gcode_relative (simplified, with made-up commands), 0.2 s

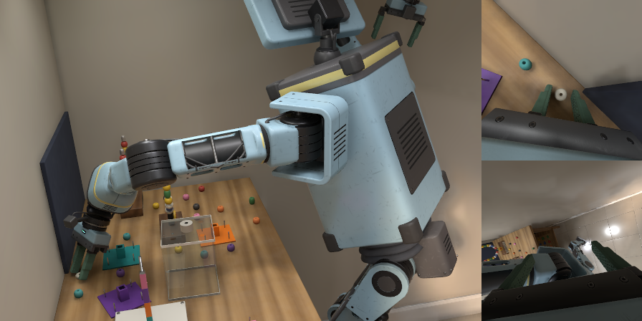R 31 -380 483, 35 0 -94, -77 -57 -28, 110. L 562 515 18, 14 49 -86, 96 -27 0, 37. Base. Camera -442 1252 765, 51 -78 -37, -85 -52 -6

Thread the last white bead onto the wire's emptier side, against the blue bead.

T2 G91 G1 X-0.1 Y-0.1 Z-0.5 A0.0 B0.0 C0.0 S0.4
